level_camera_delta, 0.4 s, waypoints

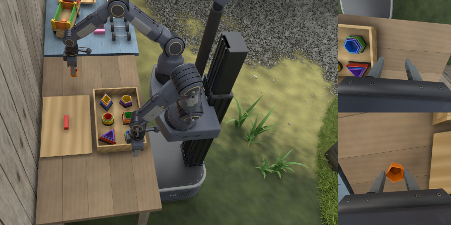R -331 1350 1285, -1 100 0, 13 0 -99, 44. L 34 1307 783, 0 100 0, 18 0 -98, 50. Base. Camera 1439, 11 79 61, 99 -14 0

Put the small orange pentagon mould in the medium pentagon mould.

R641480438500480499497 L500500500500500500500 B500500500
